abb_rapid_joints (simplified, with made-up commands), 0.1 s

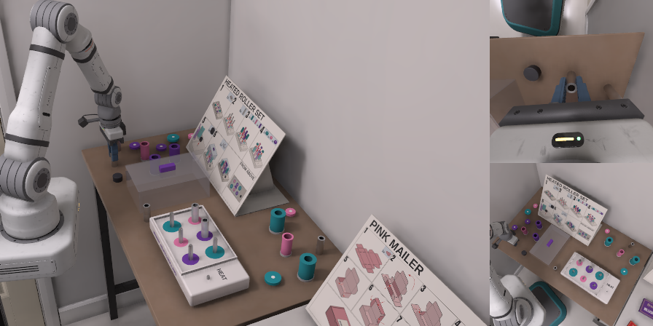R joints -60 27 125 0 28 42, 274 364 42, 0 0 -100, -31 95 0, 19. Torso joints 524. Base. Camera 349 -1252 1085, 19 81 -56, 98 -19 5
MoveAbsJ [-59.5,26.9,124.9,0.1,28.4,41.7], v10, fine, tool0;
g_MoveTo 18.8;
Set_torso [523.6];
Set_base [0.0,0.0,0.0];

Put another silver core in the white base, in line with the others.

MoveAbsJ [-59.0,24.2,125.2,0.1,30.7,41.2], v150, fine, tool0;
g_MoveTo 0.0;
Set_base [0.1,0.0,0.0];
